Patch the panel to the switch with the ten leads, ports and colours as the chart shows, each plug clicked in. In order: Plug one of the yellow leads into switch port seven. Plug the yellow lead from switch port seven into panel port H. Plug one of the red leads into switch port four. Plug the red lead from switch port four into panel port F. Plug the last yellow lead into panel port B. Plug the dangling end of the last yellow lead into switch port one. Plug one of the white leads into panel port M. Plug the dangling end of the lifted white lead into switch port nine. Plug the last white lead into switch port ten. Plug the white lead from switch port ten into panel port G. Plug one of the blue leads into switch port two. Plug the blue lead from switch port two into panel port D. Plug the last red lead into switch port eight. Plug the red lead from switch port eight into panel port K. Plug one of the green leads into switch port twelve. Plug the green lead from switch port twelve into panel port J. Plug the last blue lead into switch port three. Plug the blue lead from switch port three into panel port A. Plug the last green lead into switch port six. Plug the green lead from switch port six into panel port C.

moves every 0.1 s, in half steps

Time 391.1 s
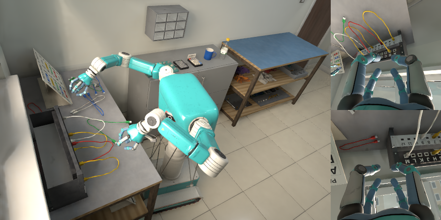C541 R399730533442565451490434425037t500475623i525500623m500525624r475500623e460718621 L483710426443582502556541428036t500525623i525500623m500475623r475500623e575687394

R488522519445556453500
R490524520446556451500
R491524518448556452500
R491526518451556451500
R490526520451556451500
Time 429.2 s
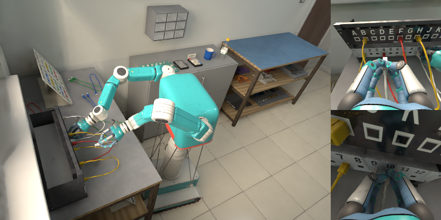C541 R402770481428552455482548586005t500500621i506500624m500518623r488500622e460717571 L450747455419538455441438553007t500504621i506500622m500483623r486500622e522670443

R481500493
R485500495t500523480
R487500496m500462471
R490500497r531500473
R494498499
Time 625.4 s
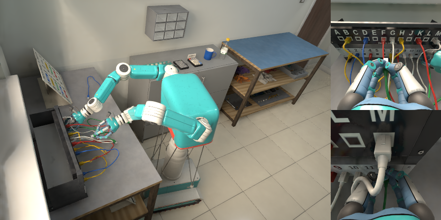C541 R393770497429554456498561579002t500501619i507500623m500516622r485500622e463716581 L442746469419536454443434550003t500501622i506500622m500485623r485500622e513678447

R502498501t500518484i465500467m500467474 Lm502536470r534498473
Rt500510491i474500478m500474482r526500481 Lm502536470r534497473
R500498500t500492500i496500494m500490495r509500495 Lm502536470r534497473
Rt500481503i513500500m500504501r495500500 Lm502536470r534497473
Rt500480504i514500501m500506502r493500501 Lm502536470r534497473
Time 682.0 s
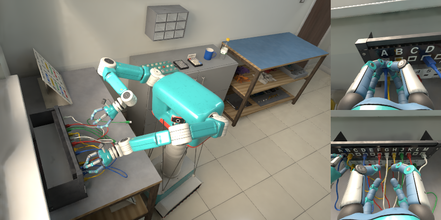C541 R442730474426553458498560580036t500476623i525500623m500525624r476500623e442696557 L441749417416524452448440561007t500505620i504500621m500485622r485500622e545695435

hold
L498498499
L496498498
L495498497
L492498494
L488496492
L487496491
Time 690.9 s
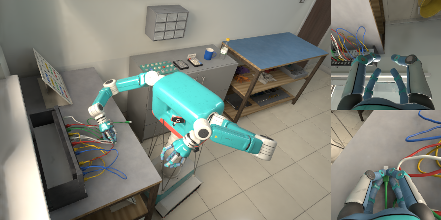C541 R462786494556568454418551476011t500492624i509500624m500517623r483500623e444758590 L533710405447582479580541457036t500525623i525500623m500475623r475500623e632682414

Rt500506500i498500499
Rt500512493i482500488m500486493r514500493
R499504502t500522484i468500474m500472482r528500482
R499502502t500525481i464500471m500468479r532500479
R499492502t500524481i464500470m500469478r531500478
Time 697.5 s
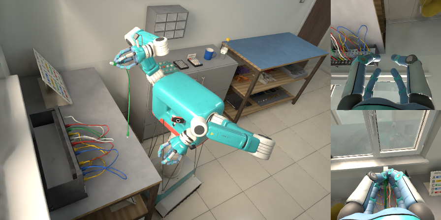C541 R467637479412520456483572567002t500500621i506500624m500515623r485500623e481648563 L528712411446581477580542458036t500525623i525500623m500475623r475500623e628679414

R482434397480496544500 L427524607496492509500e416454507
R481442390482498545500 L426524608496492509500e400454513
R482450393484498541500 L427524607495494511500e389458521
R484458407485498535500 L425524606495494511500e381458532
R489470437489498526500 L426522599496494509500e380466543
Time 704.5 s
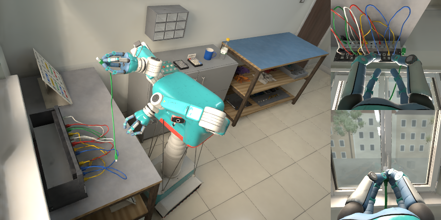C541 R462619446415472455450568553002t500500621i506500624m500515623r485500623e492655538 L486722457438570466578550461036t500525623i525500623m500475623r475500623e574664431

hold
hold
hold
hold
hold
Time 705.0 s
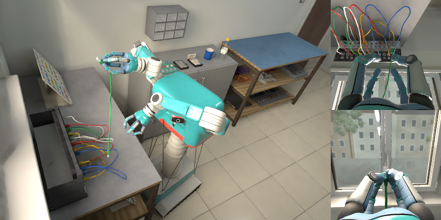C541 R462619446415472455450568553002t500500621i506500624m500515623r485500623e492655538 L486722457438570466578550461036t500525623i525500623m500475623r475500623e574664431

hold
hold
hold
hold
hold
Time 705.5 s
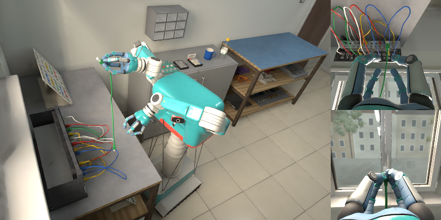C541 R462619446415472455450568553002t500500621i506500624m500515623r485500623e492655538 L486722457438570466578550461036t500525623i525500623m500475623r475500623e574664431

hold
hold
hold
hold
hold
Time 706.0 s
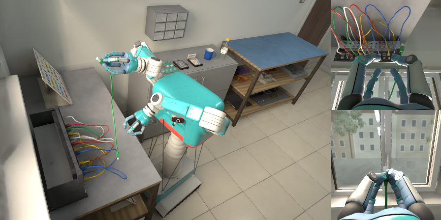C541 R462619446415472455450568553002t500500621i506500624m500515623r485500623e492655538 L486722457438570466578550461036t500525623i525500623m500475623r475500623e574664431

hold
hold
hold
hold
hold
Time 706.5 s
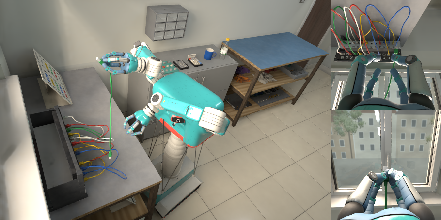C541 R462619446415472455450568553002t500500621i506500624m500515623r485500623e492655538 L486722457438570466578550461036t500525623i525500623m500475623r475500623e574664431

hold
hold
Rm501472481r528501482
Rm501472481
Rm501472481r528501482
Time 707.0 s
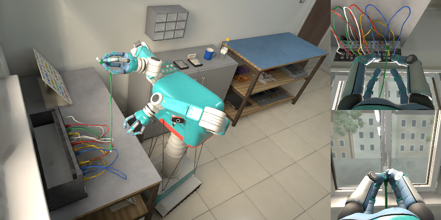C541 R462619446415472455450568553002t500500621i506500624m500515623r485500623e492655538 L486722457438570466578550461036t500525623i525500623m500475623r475500623e574664431

Rm501472481
Rm501472481r528501481
Rm501472481r528501481
Rm501472481r528501481
Rm501472481
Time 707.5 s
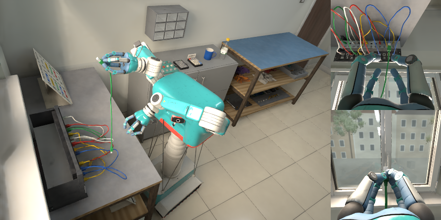C541 R462619446415472455450568553002t500500621i506500624m500515623r485500623e492655538 L486722457438570466578550461036t500525623i525500623m500475623r475500623e574664431

Rm501472481r528501481
Rm501472481r528501481
Rm501472481r528501481
Rm501472481r528501481
Rm501472481r528501481
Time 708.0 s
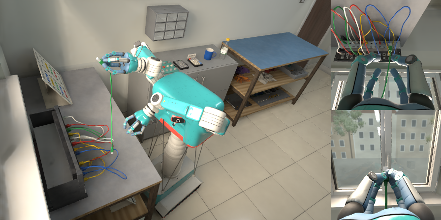C541 R462619446415472455450568553002t500500621i506500624m500515623r485500623e492655538 L486722457438570466578550461036t500525623i525500623m500475623r475500623e574664431

Rm501472481r528501481
Rm501472481r528501481
Rm501472481r528501481
Rm501472481r528501481
Rm501472481r528501481
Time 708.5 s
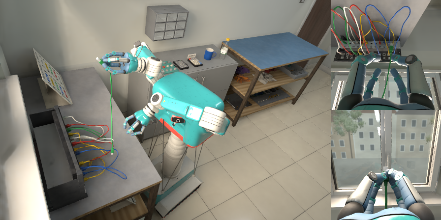C541 R462619446415472455450568553002t500500621i506500624m500515623r485500623e492655538 L486722457438570466578550461036t500525623i525500623m500475623r475500623e574664431

Rm501472481r528501481
Rm501472481r528501481
Rm501472481r528501481
Rm501472481r528501481
Rm501472481r528501481
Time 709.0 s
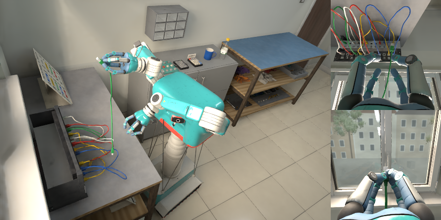C541 R462619446415472455450568553002t500500621i506500624m500515623r485500623e492655538 L486722457438570466578550461036t500525623i525500623m500475623r475500623e574664431

Rm501472481r528501481
Rm501472481r528501481
Rm501472481r528501481
Rm501472481r528501481
Rm501472481r528501481 L500506496499504497500
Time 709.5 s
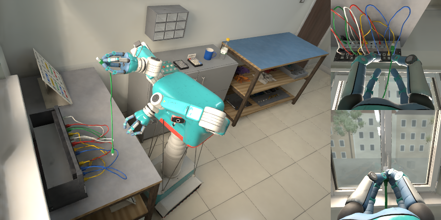C541 R462619446415472455450568553002t500500621i506500624m500515623r485500623e492655538 L486722457438571466577550461036t500525623i525500623m500475623r475500623e574664431

Rm501472481r528501481 L498518486497508496500
Rm501472481r528501481 L496540471496516494500
Rm501472481r528501481 L494560459496526491500
Rm501472481r528501481 L493568452494528490500
Rm501472481r528501481 L495568453494528490500e507540463
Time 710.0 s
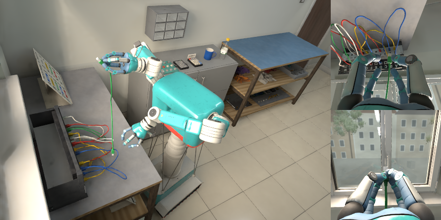C541 R462619446415472455450568553002t500500621i506500624m500515623r485500623e492655538 L484737447438574475572542444036t500525623i525500623m500475623r475500623e575673423

Rm501472481r528501481 L495550464495522493500
Rm501472481r528501481 L498530477496514496500
Rm501472481r528501481 L499516488496508498500
Rm501472481r528501481
Rm501472481r528501481 L502498501500500500500
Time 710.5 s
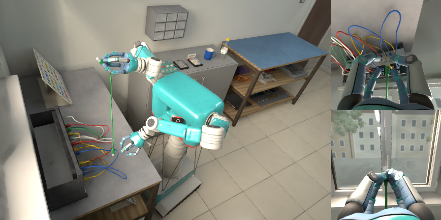C541 R462619446415472455450568553002t500500621i506500624m500515623r485500623e492655538 L484744443438576479567538436036t500525623i525500623m500475623r475500623e576677419

Rm501472481r528501481
Rm501472481r528501481
Rm501472481r528501481
Rm501472481r528501481
Rm501472481r528501481
Rm501472481r528501481 L499496502
Rm501472481r528501481 L489496499499496497500
Rm501472481r528501481 L473494496496492494500
Rm501472481r528501481 L463494493497492492500
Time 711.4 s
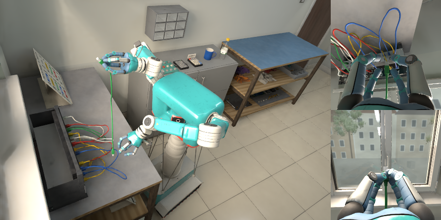C541 R462619446415472455450568553002t500500621i506500624m500515623r485500623e492655538 L480743442441577476571535438036t500525623i525500623m500475623r475500623e572677421

Rm501472481r528501481 L460496491496494494500
Rm501472481r528501481 L462498492497496496500
Rm501472481r528501481 L466498492t500498500i498500500m500502500r502500500
Rm501472481r528501481 L478496496t500495500i495500500m500505500r505500500
Rm501472481r528501481 L490494497t500495500i495500500
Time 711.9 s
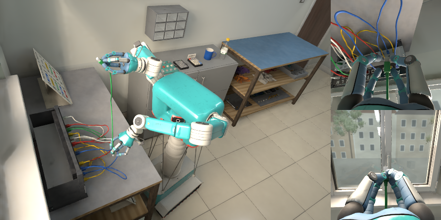C541 R461619446415472455450568553002t500500621i506500624m500515623r485500623e492655538 L471743439444578474573532440030t500522623i522500623m500478623r478500623e565679424

Rm501472481r528501481 L496494500t500495500i494500500m500505500r505500500
Rm501472481r528501481 L497494501t500495500i494500500m500505500r505500500
Rm501472481r528501481 L497496501t500495500i494500500m500505500r505500500
Rm501472481r528501481 Lt500495500i494500500m500505500r505500500
Rm501472481r528501481 Lt500495500i494500500m500500499r501500500
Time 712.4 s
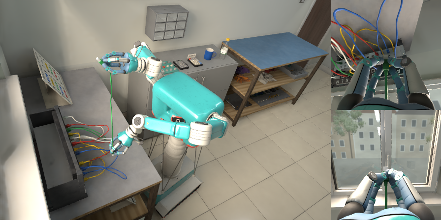C541 R462619446415472455450568553002t500500621i506500624m500515623r485500623e492655538 L470743439444578474573532440018t500514623i514500624m500483624r482500624e564680425

Rm501472481r528501481 Lt500495500i494500499m500500499r500500499
Rm501472481r528501481 Lt500495500i494500499
Rm501472481r528501481 L502496501t500495500i499500499
Rm501472481r528501481 Lt500495500
Rm501472481r528501481 Lt500495500
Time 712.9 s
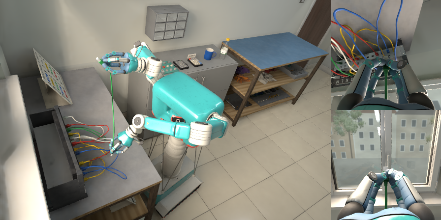C541 R462619446415472455450568553002t500500621i506500624m500515623r485500623e492655538 L470743439444578474573532440013t500508624i511500623m500482623r481500623e564680425

Rm501472481r528501481 Lt500495496i491500496m500509496r509500496
Rm501472481r528501481 Lt500488492i481500489m500520490r520500490
Rm501472481r528501481 Lt500483487i473500481m500528483r528500483
Rm501472481r528501481 Lt500483488i475500481m500527483r526500483
Rm501472481r528501481 Lm500526483
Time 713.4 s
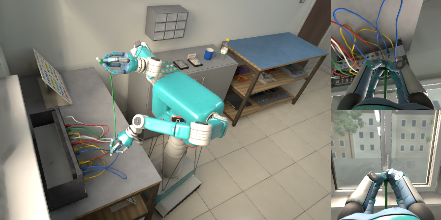C541 R462619446415472455450568553002t500500621i506500624m500515623r485500623e492655538 L470743439444578474573532440006t500504621i507500621m500485622r485500622e564680425

Rm501472481r528501481
Rm501472481r528501481
R501508503501500498500m501472481r528501481 L503498499494506499500e502492505
R497526505502500496500m501472481r528501481 L502498496487516498500
R491558509503498490500m501472481r528501481 L502496492473532496500
R485588513505498485500m501472481r528501481 L504496484457548492500
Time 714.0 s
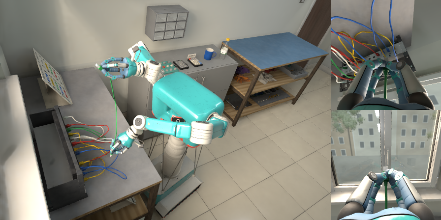C541 R460629447414478454453570554002t500500621i506500624m500515623r485500623e489656540 L471743438441576472562520424006t500504621i507500621m500485622r485500622e565679425

R482610513510498480500i468500474m501471480r529501480 L504498482446558491500
R479622514511498479500t500519485i465500469m501468476r532501476 L505498480440562490500e513486500
R479624516508498479500t500521483i463500465m501466473r535501473 L506498479436562488500t500483487i473500479m500528480r528500481e513482504
R479622516508498479500t500522481i461500462m501464470r536501470 L505496480435560488500t500481484i471500474m500531476r531500477
R479624514511498479500m501464470r536501470 L506498479433556487500t500478482i468500471m500534473r534500474
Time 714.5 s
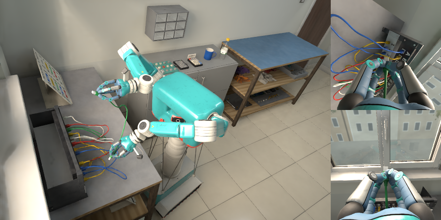C541 R454663451413498451465573559002t500500621i506500624m500515623r485500623e475660544 L471742432431565468509464407005t500503621i507500621m500485622r485500622e568675425

R479624514511498479500i462500463m501464471r535501471 L506496479431554486500i468500470m500535472r534500473
R479624516509498478500t500516488i468500474m501471480r529501480 L506498479429554485500t500479482
R479624516509498478500i469500475m501472481r528501481 L505496480430552483500e503482513
R479622514510498480500m501472481r528501481 L506498479428548482500e498480517
R479624514510498480500m501472481r528501481 L505498480426546483500t500482486i471500476m500531477r530500478e496484516
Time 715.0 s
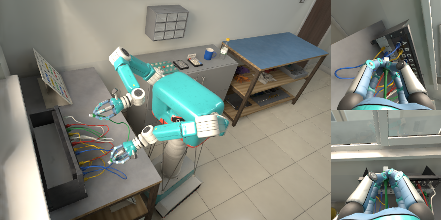C541 R448698455416520450478572565002t500500621i506500624m500515623r485500623e463670545 L473742425424553463463418457005t500503620i507500621m500485622r485500622e570671428

R479624514511500479500m501472481r528501481 L505498480424546482500i471500475e496490513
R480624513511500479500m501472481r528501481 L504498478425542480500t500485489i475500481m500527482r526500483e500500500
R484624510511498479500m501472481r528501481 L505498480430536483500t500483486i472500477m500530478r529500479e505512485
R483626507509498478500m501472481r528501481 L504498482436532484500t500480484i470500473m500533474r532500475e506514483
R485624504509498478500m501472481r528501481 L503496486453524488500t500479482i468500470m500535472r534500473e506514483
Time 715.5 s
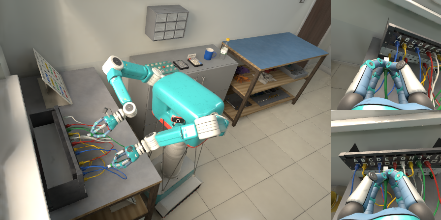C541 R443734457423541452492569572002t500500621i506500624m500515623r485500623e453685544 L473742420418542461446421529005t500503620i507500621m500485622r485500622e570671427

R488622501511498479500m501472481r528501481 L502496492470514494500t500482486i471500476m500531477r530500478e504510488
R484612501510500480500m501472481r528501481 L504498497484506496500t500486490i476500482m500526483r525500484e500506496
R474594503507500486500m501472481r528501481 L502498501
R465568503504498491500m501472481r528501481
R458550504
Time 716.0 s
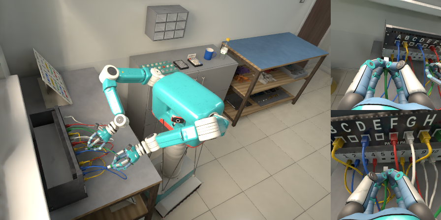C541 R436760457430555455501564577002t500500621i506500624m500515623r485500623e448699542 L473742419417539460446426539005t500503621i507500621m500485622r485500622e570673426

R456538503
R461534503
R470528503
R478524500
R487514500
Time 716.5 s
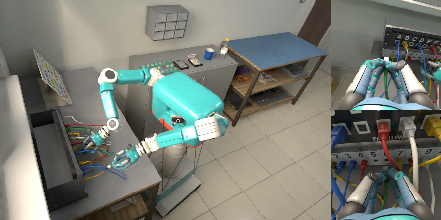C541 R427769457430555455501564576002t500500621i506500624m500515623r485500623e446706544 L473742419417539460446425539005t500503621i507500621m500485622r485500622e570673426

hold
R499500502i468500474r529500480
Rt500518485i465500469m500468476r532500476
Rt500521483i463500465m500466473r535500473
Rt500522481i461500462m500464470r536500470
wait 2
R495498497500500500500 Lm500526482
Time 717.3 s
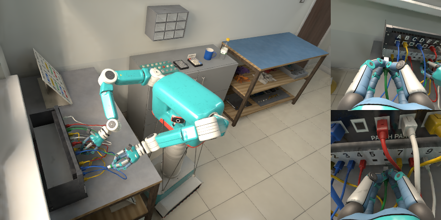C541 R427770457430555455501564577002t500500621i506500624m500515623r485500623e445707543 L473742419417539460446425539005t500503621i507500621m500485622r485500622e570673426

R487498496502500501500
R483498494t500520484i463500466m500466474r534500474
R484498492502500501500t500515488i469500475m500472481r528500481
R486498493t500516488i468500473m500471480r529500480
R488498496t500519485i465500469m500468476r532500476
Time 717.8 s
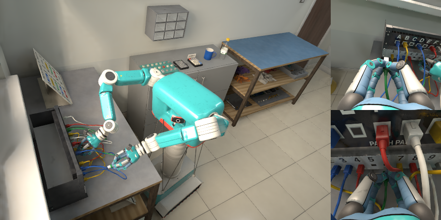C541 R423770455429555456500563578002t500500621i506500624m500515623r485500623e446707542 L473742419417539460446425539005t500503621i507500621m500485622r485500622e570673426

Rt500521482i462500464m500465472r535500472
Rt500522481i461500462m500464470r536500470
R498496499
hold
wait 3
R497498501
